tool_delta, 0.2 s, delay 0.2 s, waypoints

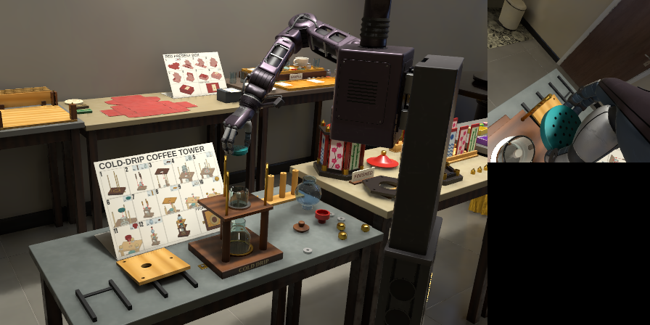R -1 429 1354, 0 100 -1, -71 0 -70, 51, tips 13 9 105, 20 72 106, 5 73 105, -9 35 47, -18 35 43. Base. Camera 777, 1 33 94, 100 -3 0

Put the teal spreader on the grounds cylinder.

R499502500500499500485t501515499i499492500m500491499r500500500l501499501 B494491500
